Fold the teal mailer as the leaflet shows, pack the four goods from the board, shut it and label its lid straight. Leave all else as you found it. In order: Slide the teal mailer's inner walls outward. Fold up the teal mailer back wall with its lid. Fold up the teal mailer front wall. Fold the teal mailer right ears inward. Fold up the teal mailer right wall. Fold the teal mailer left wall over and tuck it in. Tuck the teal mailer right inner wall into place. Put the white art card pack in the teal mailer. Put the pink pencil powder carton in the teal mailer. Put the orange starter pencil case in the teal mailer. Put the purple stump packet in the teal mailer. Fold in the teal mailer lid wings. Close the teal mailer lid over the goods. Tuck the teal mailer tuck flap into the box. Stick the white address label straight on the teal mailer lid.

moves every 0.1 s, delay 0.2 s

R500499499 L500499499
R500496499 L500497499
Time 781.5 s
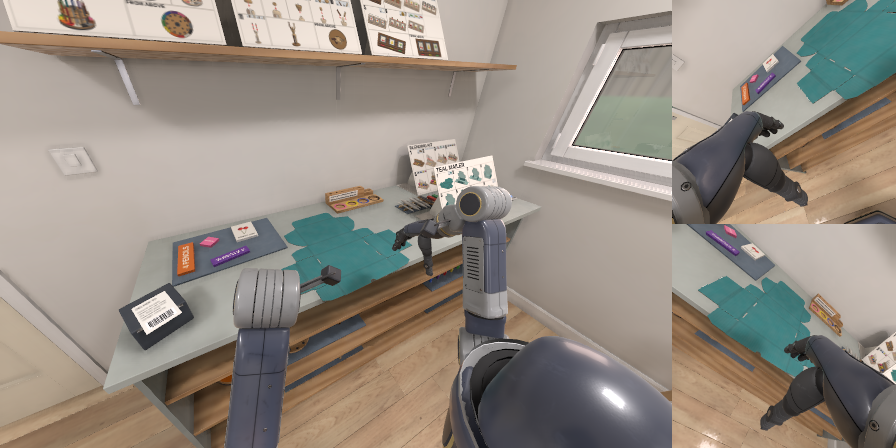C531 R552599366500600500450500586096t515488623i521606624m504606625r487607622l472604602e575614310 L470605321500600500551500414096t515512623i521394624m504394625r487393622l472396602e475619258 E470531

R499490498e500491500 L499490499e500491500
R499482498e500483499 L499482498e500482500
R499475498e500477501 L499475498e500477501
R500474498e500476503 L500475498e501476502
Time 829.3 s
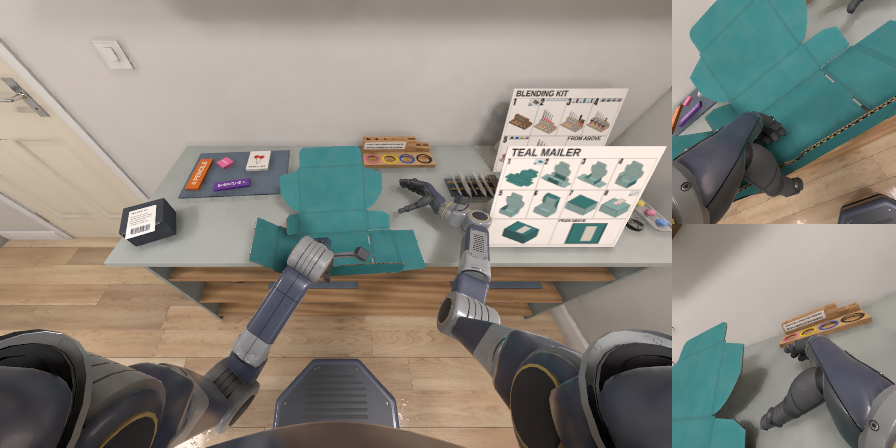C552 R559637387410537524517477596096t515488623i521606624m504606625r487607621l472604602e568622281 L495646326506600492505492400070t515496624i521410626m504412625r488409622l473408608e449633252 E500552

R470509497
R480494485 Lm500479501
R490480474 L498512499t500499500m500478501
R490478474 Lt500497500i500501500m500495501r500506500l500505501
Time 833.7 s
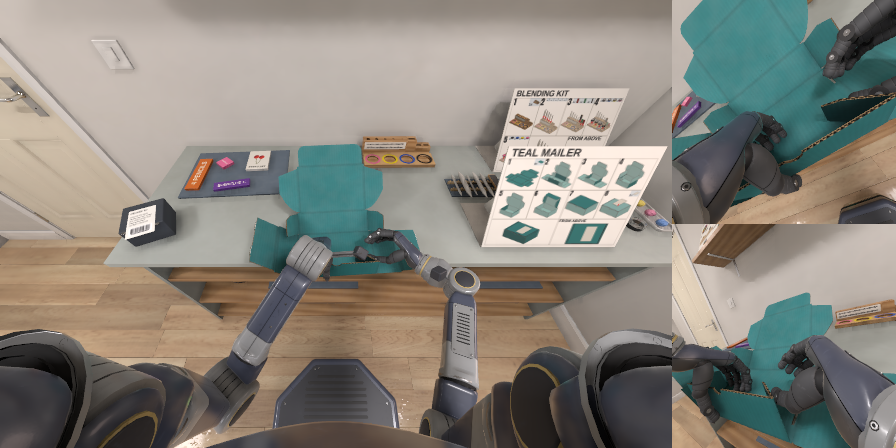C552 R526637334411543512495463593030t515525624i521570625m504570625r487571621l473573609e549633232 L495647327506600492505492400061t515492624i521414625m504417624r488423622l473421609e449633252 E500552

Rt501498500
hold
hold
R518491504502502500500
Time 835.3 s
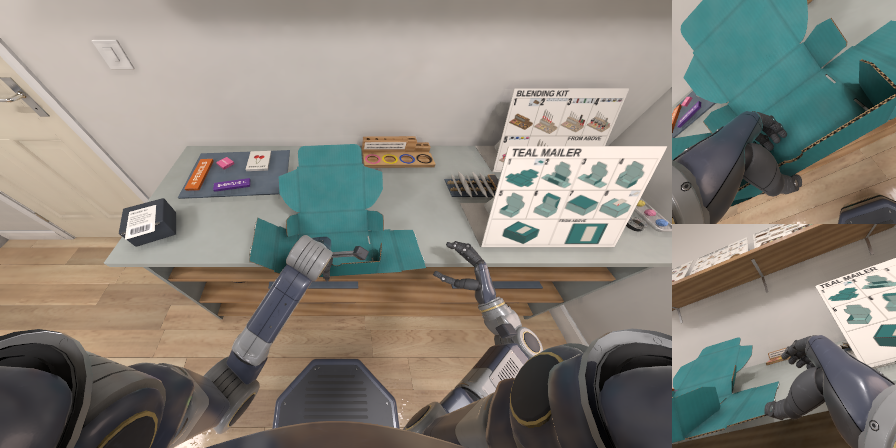C552 R580642325430522568545439566084t515497625i521597626m504597626r487596622l474592608e544632234 L495647327506600492505492400061t515492624i521414625m504417624r488423622l473421609e449633252 E500552

R471508525501503500500
R478480517
R490457506499500500500
R490451505495496504500
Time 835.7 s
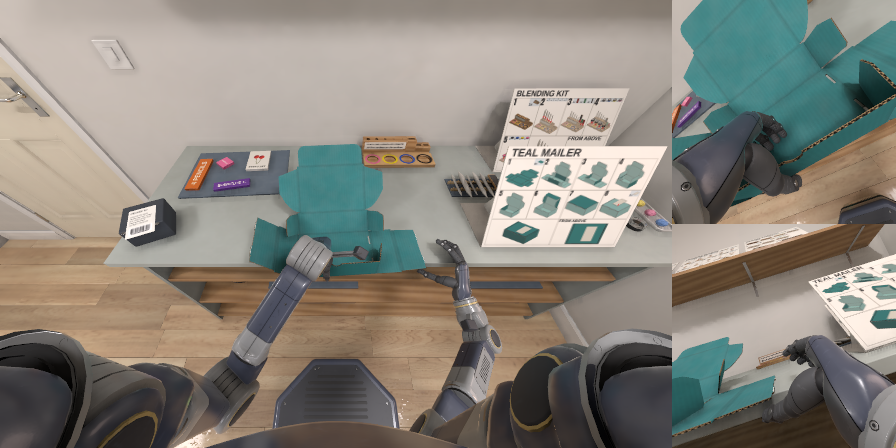C552 R571645334435518574550438560088t515495625i521598626m504598625r487599622l472598606e543632229 L495647327506600492505492400061t515492624i521414625m504417624r488423622l473421609e449633252 E500552

R484455509490493507500
R475462512488492509500
R469471514488493509500t503500501i500502500m500501500r500501500l500502499
R475487516487494507500
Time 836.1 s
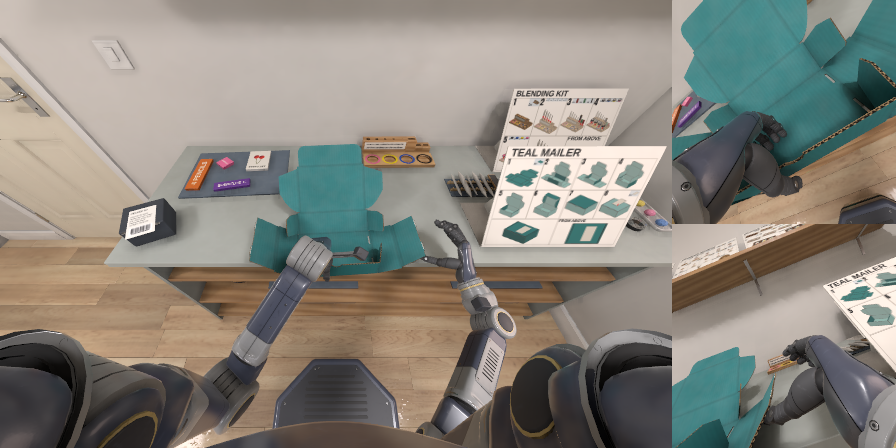C552 R566628337428521567550448570090t512494624i521598626m504599625r487599622l472598606e542631227 L495647326506600493505492400065t515494624i521414625m504415624r488423622l473421609e449633252 E500552

R485502517486496505500t504499500i500502500m500503500r500503500l500503498
R491508517486497504500t503499500
R491509517486497503500t503498500i500502500m500503500r500503500l500503498
R491509517486497503500t502498500
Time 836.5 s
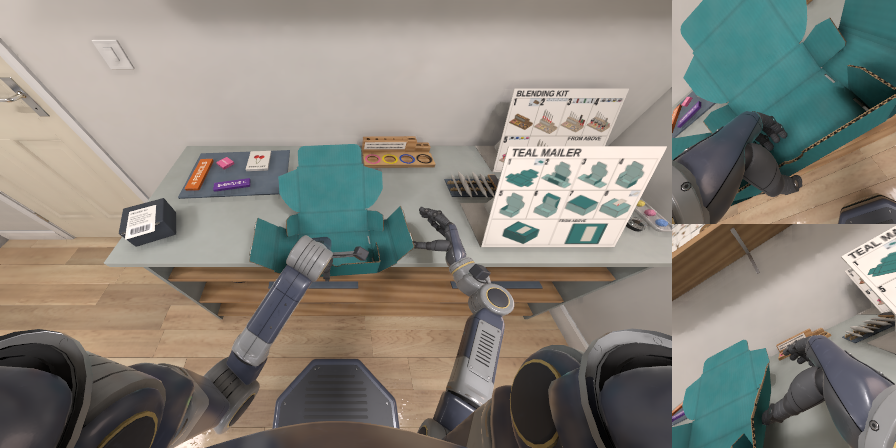C552 R557624343421526556547468582093t515493624i521601626m504601625r487601622l472599605e545632228 L495647326506600492505492400062t515493624i521416625m504416624r488423622l473421609e449633252 E500552

R490509516486497503500t502497500i500502500m500502500r500502500l499505498
R490509516486497503500
R490509516487497503500t501498500i500501500m500502500r500502500l499504498
R488510517490493501500
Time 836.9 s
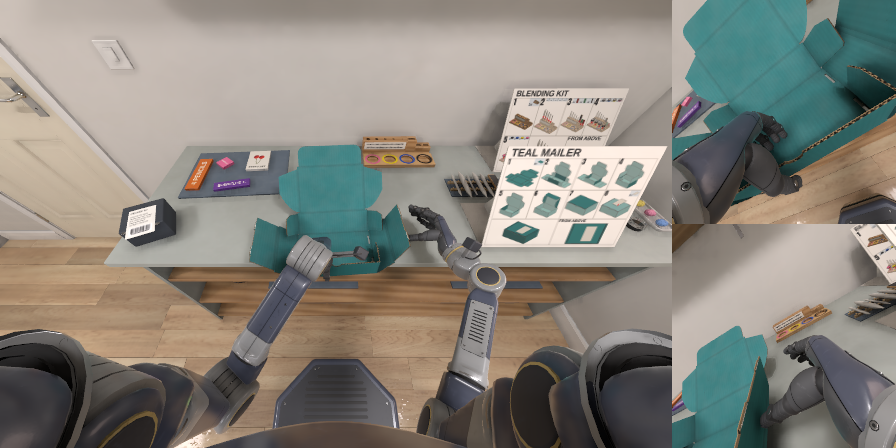C552 R553628350417533545544489589096t516490624i521603625m503603626r487604622l472601604e550633235 L495647326506600492505492400062t515493624i521416625m504416624r488423622l473421609e449633252 E500552

R485512519493489499500t501499500i500503499m501502500l500501499
R484512520494487498500r500501500
R484512519494486498500i500502499r500501500l500501499
R484512519495486498500m500501500
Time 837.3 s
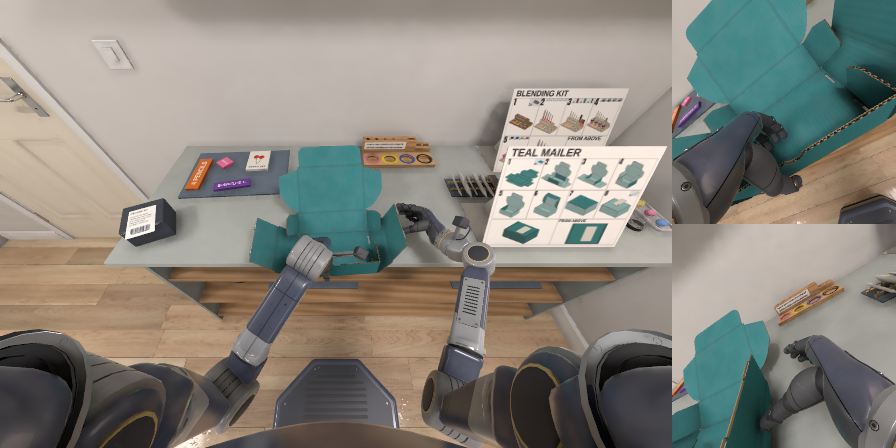C552 R547634359411538526529503596096t515487623i521605625m504605626r487606622l472601604e556633250 L495647326506600492505492400062t515493624i521416625m504416624r488423622l473421609e449633252 E500552

R485512517496488498500
R491507510497493499500
R496502503t500502501
Rt501503501
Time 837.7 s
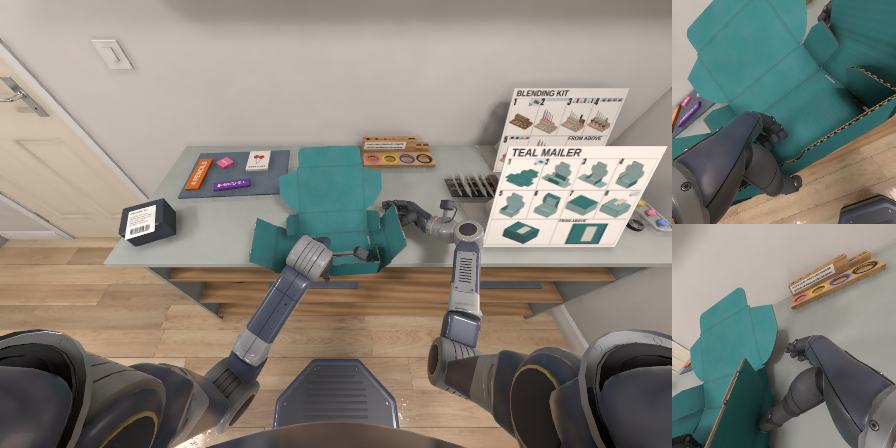C552 R541639364409540508512509599096t516486622i521606624m504606626r487607622l472601604e561631261 L495647326506600492505492400061t515493624i521416625m504416624r488423622l473421609e449633252 E500552

Rt501503501
R498499500500500500500
R494500503499495501500t502503501
R490501505498489502500t502503501
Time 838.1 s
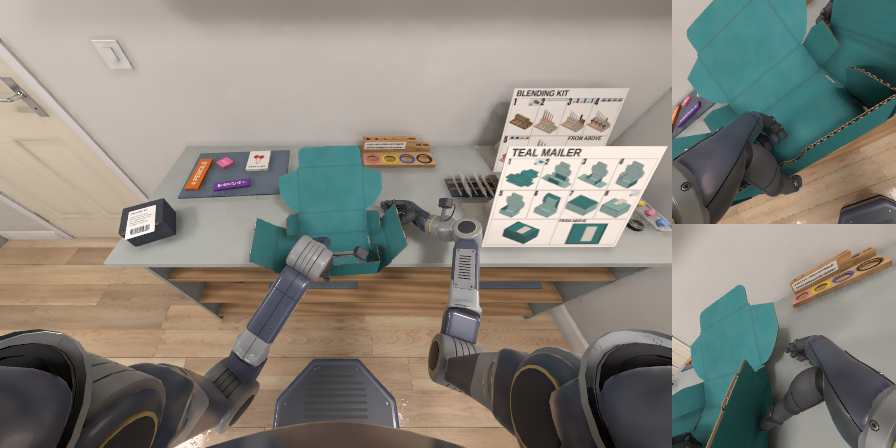C552 R541639365409540506511509599096t514487623i521606624m504606626r487607622l472601604e561631263 L495647326506600492505492400061t515493624i521416625m504416624r488423622l473421609e449633252 E500552

R488501506498487502500
R488501505498486502500t504503501e512489524
R487499503499485501500t505502501
R487498500501483500500
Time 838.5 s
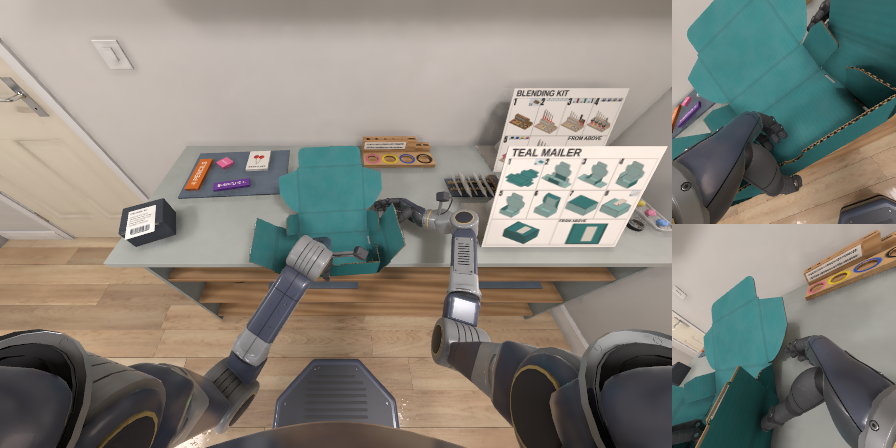C552 R537639366408537490494512599096t514487623i521606624m504606626r487606622l472601604e564628270 L495647326506599492505492400061t515492624i521416625m504416624r488423622l473421609e449633252 E500552

R486497498502482500500t504503501
R486497497502483499500t501507502i500494502m500496500r500496500l500499501
R489498492501487499500t500505501m500495500
R494498487500491499500t499508501i500491501m500492500r500492500l500496502
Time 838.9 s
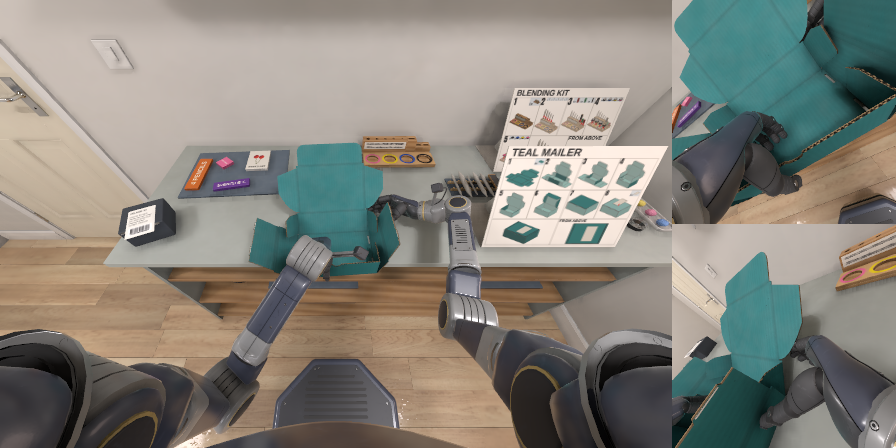C552 R532638365413537467469510594096t516489623i521606624m504606626r487606622l472601604e568621281 L495647326506600492505492400061t515492624i521416625m504416624r488423622l473421609e449633252 E500552

R496499484500493500500i500499500m500496500r500495500l500497501
R497498485500493500500t501505500m500493500r500493500l500498501
R497498487500494499500t502504500l500499501
R497497489499496499500t502504500r500496500l500494503
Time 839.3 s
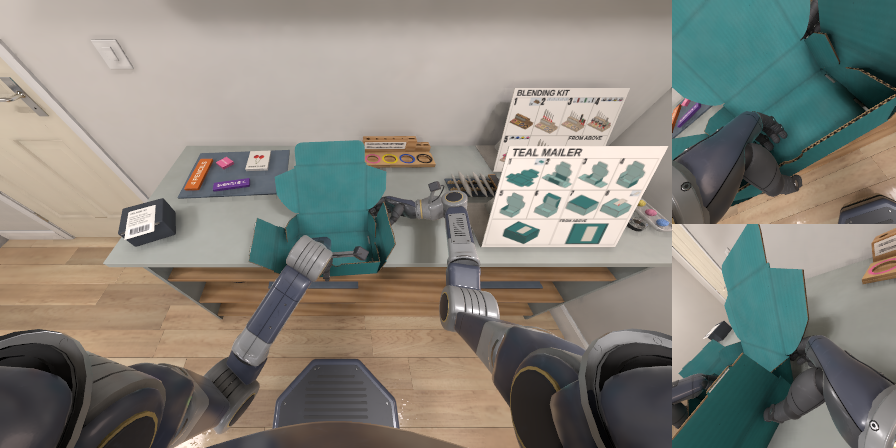C552 R530638360419537455455510589087t513498624i521599625m504599626r487598622l473597606e569619285 L495647326506600492505492400061t515492624i521416625m504416624r488423622l473421609e449633252 E500552

R497497490498497499500t502505500m500495500r500496500l500497502
R497497491498498500500t502505501i500496501m500499500r500498500l500499501
R497497494493501501500t503519500i500488502m500495499
R498497497488504502500t504533497i500480503m500491500
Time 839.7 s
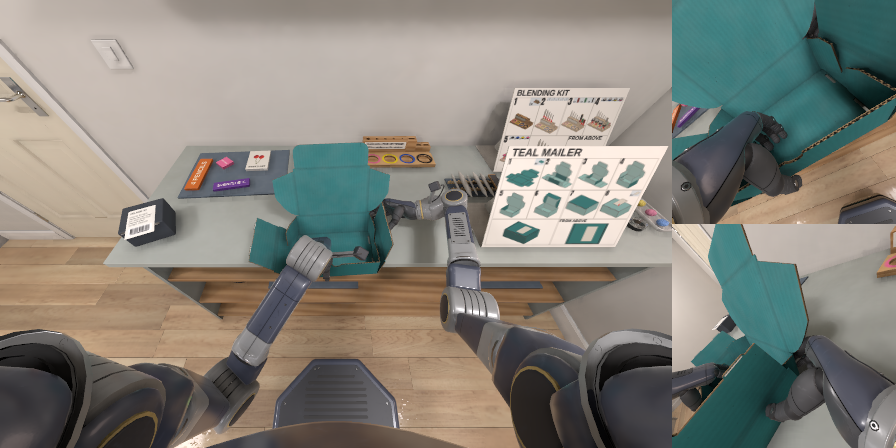C552 R530636355423538449450512586080t513503624i521602625m504594625r487592622l472593608e569619284 L495647326506599492505492400061t515492624i521417625m504417624r488423622l473421609e449633252 E500552

R498497499485505502500t504531496i500482502m500491500
R499497499485506503500t503518497i500489501m500495500
R497496498485507503500t505505500i500496500m500499500
R496496497485507502500t506492501i500498499r500498500l500498501
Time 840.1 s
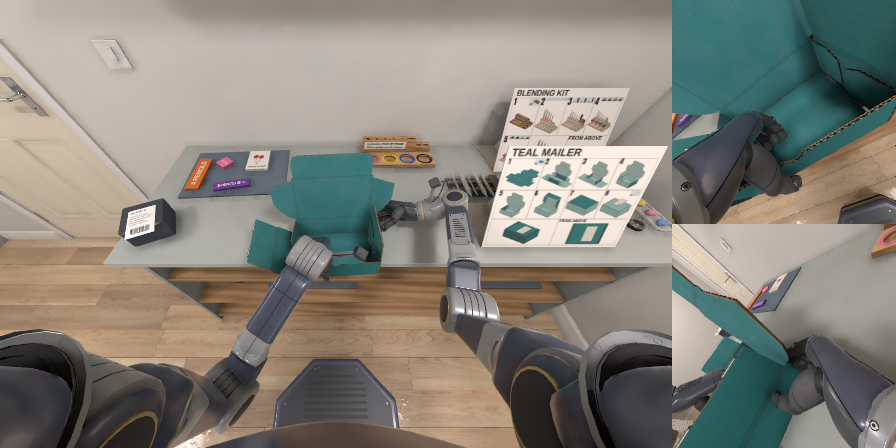C552 R530635354419526447453525585051t510522624i521588627m504588625r487592622l472593608e569620284 L494647326506599492505492400060t515492624i521417625m504417624r488423622l473421609e449633252 E500552

R496495497485507502500t507477501i500507498m500506500r500503500l500503499
R496495497484507503500t508483501i500501498m500499500r500497500l500497501
R496496497484507503500t506479499i500508499m500507500r500505500l500504498
R497497496485507502500t505486499i500504500m500504500r501502500l500503499
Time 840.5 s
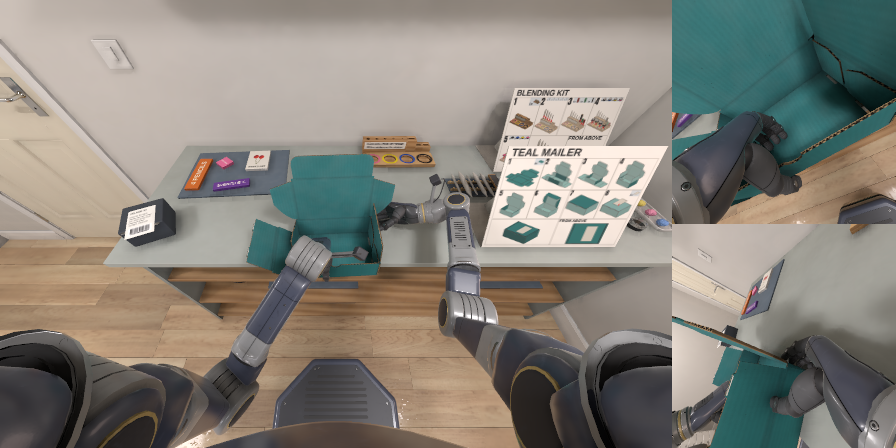C552 R529633354414512451460542581068t512508625i521591626m504592625r487594622l472594607e568621282 L495647326506599492505492400060t515493624i521418625m504418624r488423622l473421609e449633251 E500552

R495498495490511498500t504488499i500505500m500505500r501502500
R492499495496515494500t502496499i500500499m500499500r500497500
R490498494498516492500t499509501i500497500r499498501l499501500
R490498494498516492500t498513502m500497500
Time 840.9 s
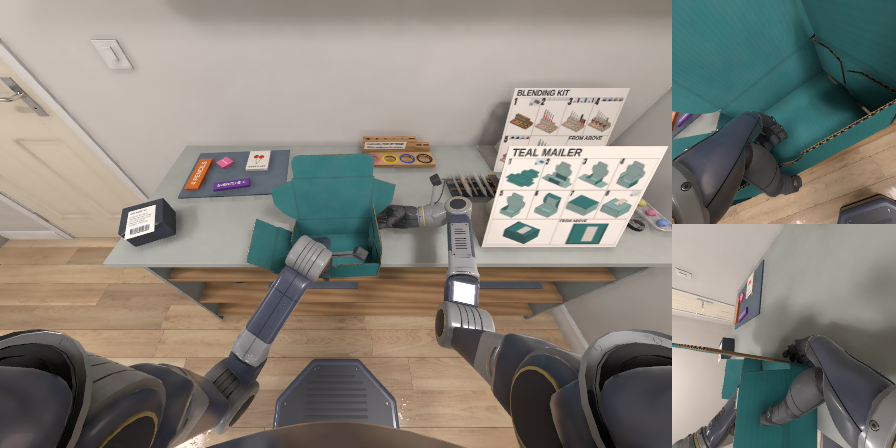C552 R528631354407505463472555579091t517491623i521596626m504597625r488600621l473598606e566624277 L495647326506599492505491400059t515493624i521419625m504419624r488423622l473421609e449633251 E500552

R490500495501514493500t499514502i500497501
R491503496505512492500m500498500r500498500
R491504496506511492500t501509501i500498500r500499500
R491504496507511492500t501508501m500498500r500499500
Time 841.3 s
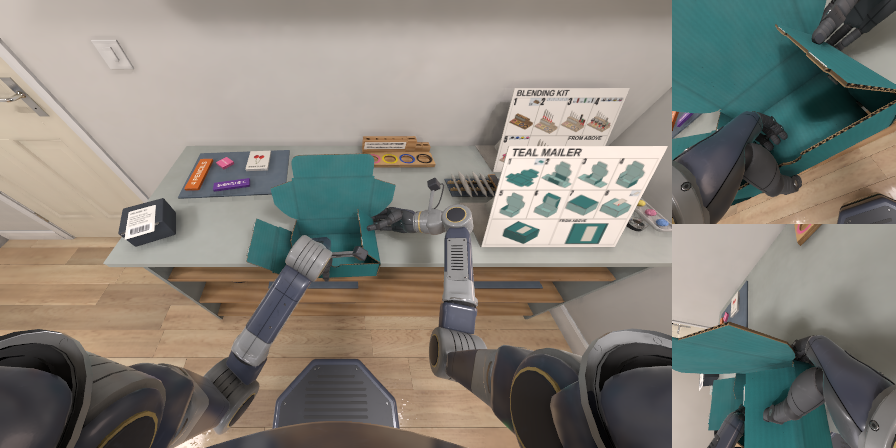C552 R525631353403517484496555583080t514498624i521592626m504594625r488600622l473601604e562630266 L494647326506599492505491400059t515493624i521419625m504419624r488423622l473421609e449633252 E500552

R493506498510510492500i500499500r500499500
R496508499513508493500t500506500i500499500m500498500
R498509499514507493500r500499500l499499501
R499509499514507493500t498506500i500498500m500498500r500499500l500499501
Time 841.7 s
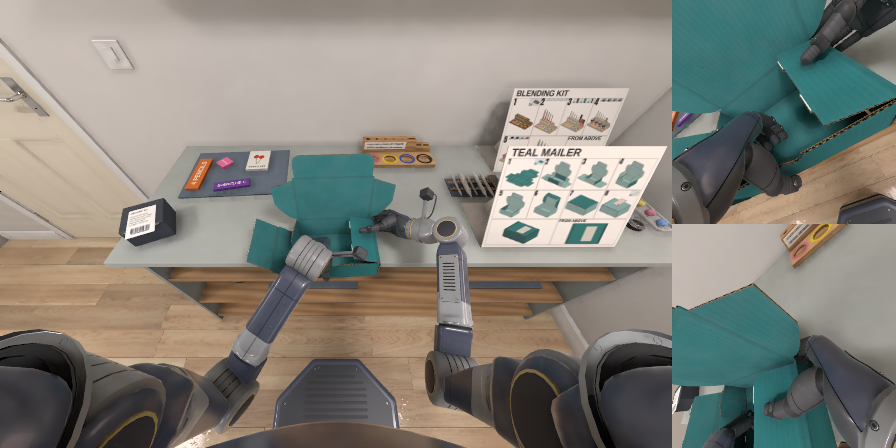C552 R523634353405530503515540590073t517503625i521590626m504592625r488598621l473598606e557633254 L495647326506599492505491400059t515492624i521418625m504419624r488423622l473421609e449633252 E500552

R499506499509505495500t498508500i500497500m500497500r500498500
R500500500499500500500t497509500i500496500m500497500 L500500500500500500500
Rt497510500i500495500m500497500r500498500l500499501
Rt498511500i500495500m500496500r500498500l499499501
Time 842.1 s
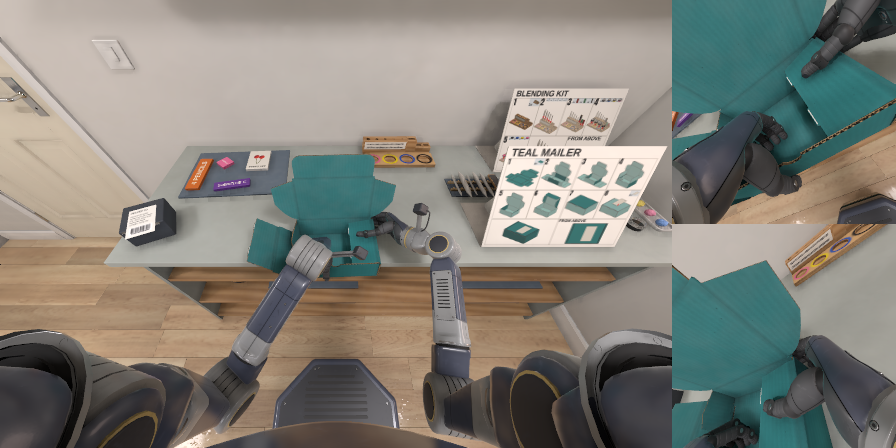C552 R522636353407535511521529593065t518508625i521587626m504589625r488597621l473595607e556634248 L495646326506600493505492400059t515492624i521417625m504419624r488423622l473421609e449633252 E500552

Rt498510499i500496500r500498500l499499500
Rt498510499i500497500m500497500r500498500
Rt498512498i500493499m500493499r500498500l500498501
R500502499502501499500t498513498i500491499m500492499r500497500l500497501
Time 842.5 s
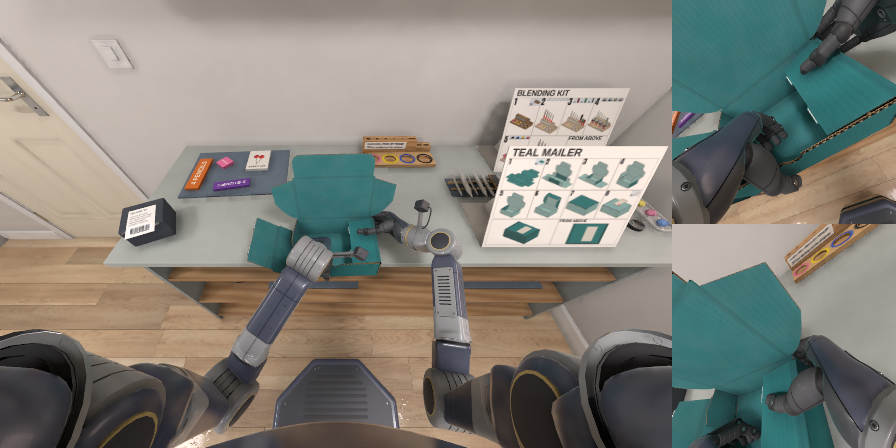C552 R523635353407534510521530593054t518515625i521582626m504586625r488595621l473595607e556633249 L495646326506600493505492400059t515492624i521417625m504420625r488423622l473421609e449633252 E500552

R500503498504502498500t498513498i500491499m500491499
R500502498503502499500t497507499m500492500r500498500l499500500
R500501498t497502500m500493500l500496501
R500501498501501500500t497498500i500498500l500496501
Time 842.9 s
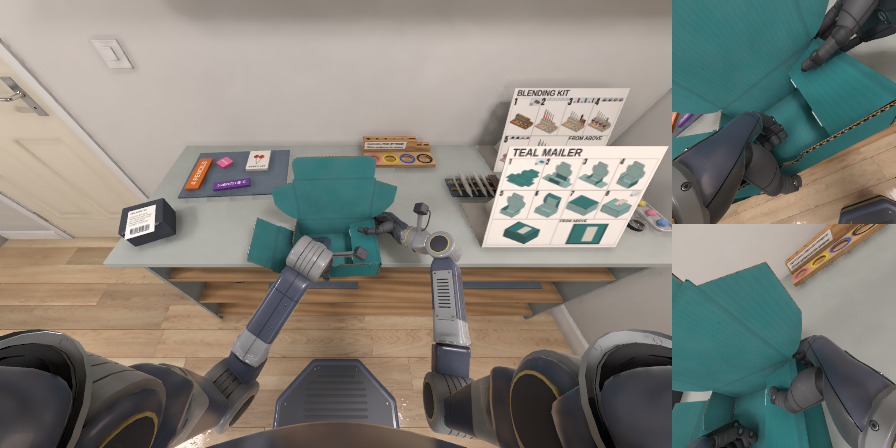C552 R523636353407535513523527594037t519525623i521575625m504580625r488592621l473592608e556634247 L495646326506600493505492400059t515492624i521416625m504420625r488423622l473421609e449633251 E500552

Rt497497500i500499500m500496499r499499500
Rt497497500i500501500
Rt497497500l500498501
Rt497496501m500498500r500499500
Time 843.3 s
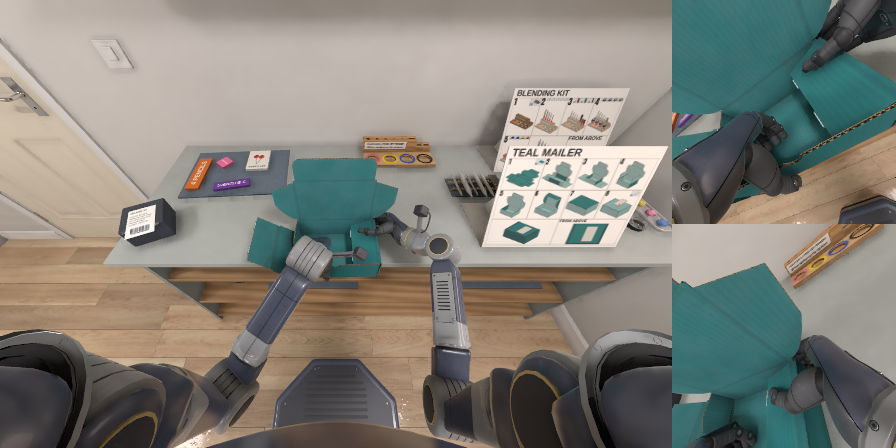C552 R523636353407535514524526594037t518523624i521573625m504577625r487590621l473589609e555634246 L495646326506600492505492400059t515492624i521416625m504421625r488423622l473421609e449633251 E500552

Ri500501500l500499500 L499487496
Rl499500500 L499468492
Rt498499500l500501500 L498456490504504498500t500502500i500496500m500492500r500489500l500491500
L496454490511509495500t500505500i500493500m500490500r500486500l500487499
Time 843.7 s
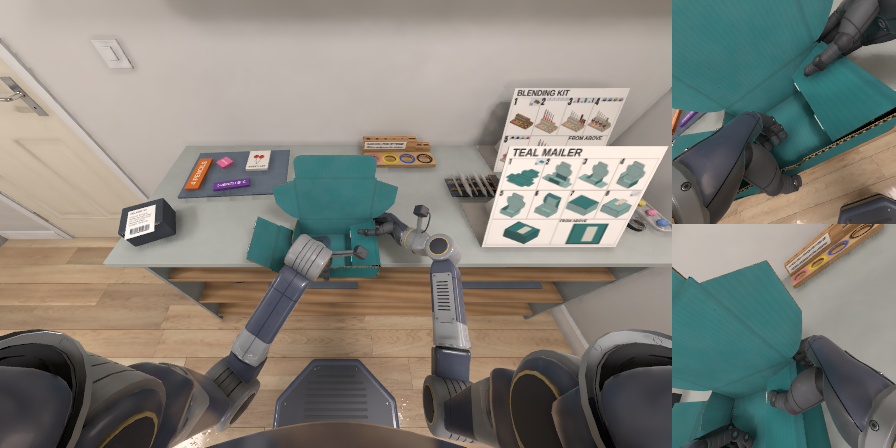C552 R523636353407535514524526594041t517519625i521575625m504577625r487590621l473588609e555634246 L495643325506599492505492400059t515492624i521416625m504420625r488423622l473421609e450633252 E500552

Rt498499500m500499500 L487456490514512494500
Rl500501500 L477460490515513494500t500501500i500500501m500499500r500498499l500499500
L467468491515513493500t500499500i500501500m500499500r500500499l500501500
L460475491515513493500t500497500i500502500m500502500r500501500
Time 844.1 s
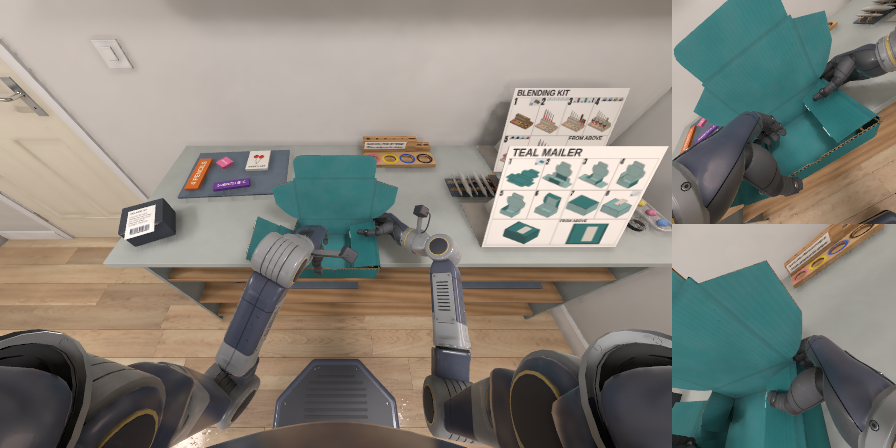C552 R523636353407535514524526594042t517519625i521575625m504577625r487590621l473589609e555634245 L491623322513599507491508401070t515496624i521410625m504411625r488410622l472408608e449633253 E500552

L455480494515513493500t500494500i500502500r500503500l500502500
L453485497514512494500t500498500m500501500r500501500l500499500
L452489500515512494500t500495500i500505500m500505500r500505500l499501499
L452491503515513493500t500496500i500505500r500505500l499501499
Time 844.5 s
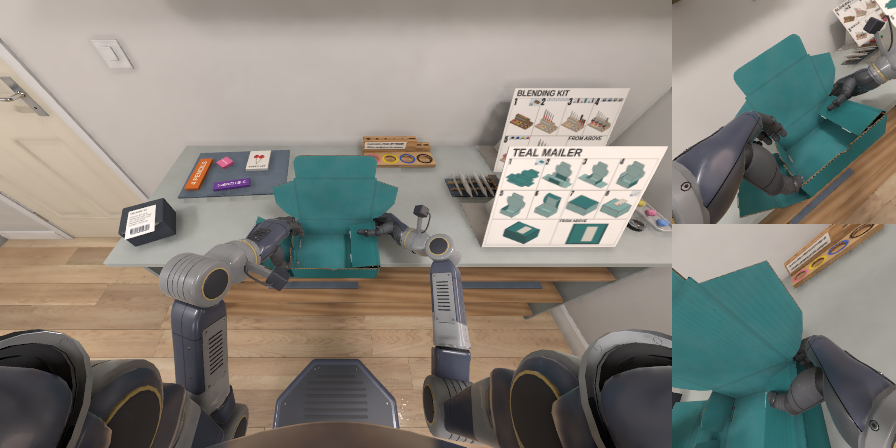C552 R523636353407535514524526594042t517518625i521575625m504576626r487590621l473589609e555634246 L474613320526593525474532409064t515492624i521413625m504412625r488412621l473414610e448633237 E500552

L451494507515513493500t500495500i500505500m500505500r500505500l499506499
L450498510516513493500t500496500i500505500m500505500r500505500l499504499
L452505514516513493500t500496500i500505500m500505500r500505500l500504498
Rt498490500i500510501m500507500 L456514519516513493500t500496500i500505500m500505500r500505500l500501499
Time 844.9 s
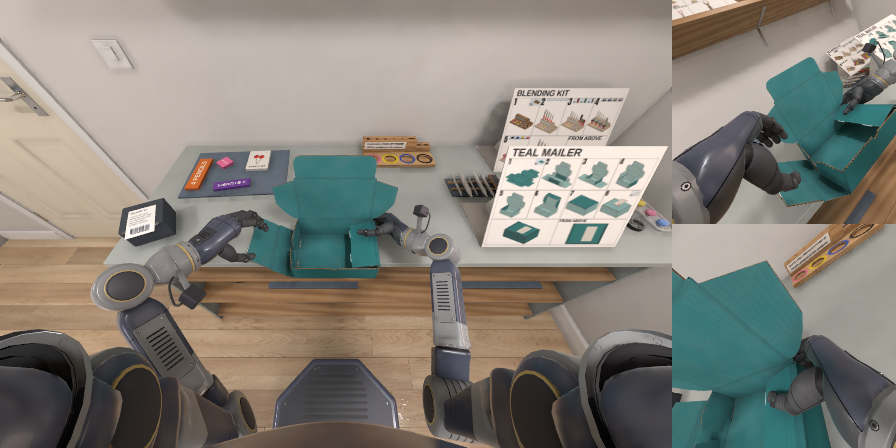C552 R523636353407535514524526593043t517518625i521575625m504576626r487590621l473589609e555634246 L450609323543581540462557427053t515487624i521419625m504419625r488418621l473420610e451634241 E500552

Rt498500500i500501501m500501500 L460522524516513494500t500496500i500505500m500505500r500505500l500503500
Rt498490500i500510500m500511500 L465529527515513494500t500496500m500504500r500504500
Rt497493499i500506499m500507499r500497500l499500500 L480535525513511495500t500494500i500503500m500501500l500502500
Rt496489499i500508499m500508499r500499500l500502499 L503496497499499501500t501483497i500509498m500504499
